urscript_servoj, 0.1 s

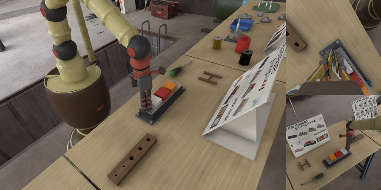R joints 3 12 28 86 0 54 122, 617 -24 64, 1 0 -100, -82 57 -1, 8. Torso joints 73. Base. Camera 1005 -461 628, -51 56 -65, 78 62 -8
servoj([0.0437, 0.2035, 0.4826, 1.5015, 0.0007, 0.9388, 2.1364])
rq_move(240)
set_torso([0.073])
set_base([0.000, 0.000, 0.0000])

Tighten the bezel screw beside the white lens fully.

servoj([0.0429, 0.1987, 0.4864, 1.5080, 0.0043, 0.9293, 2.3967])
rq_move(255)
set_base([0.000, 0.000, -0.0001])
